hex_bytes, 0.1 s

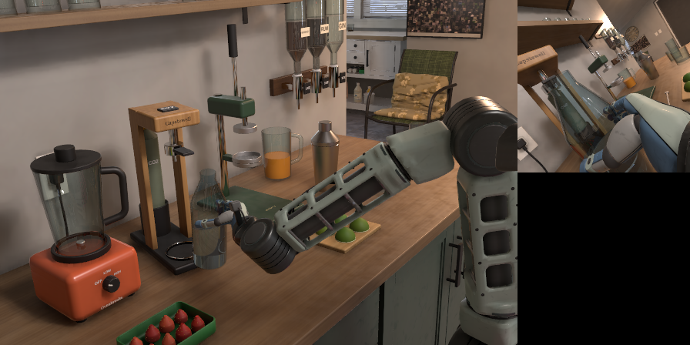R -129 472 1088, -89 16 43, 42 -10 90, 73, tips 12 -2 104, 17 86 105, 3 81 105, -11 80 102, -23 80 90. Camera 634, -2 33 94, 100 5 0

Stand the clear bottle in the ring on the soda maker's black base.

81185889E7FB8137F4469800800800800800800800800800800800800800800800
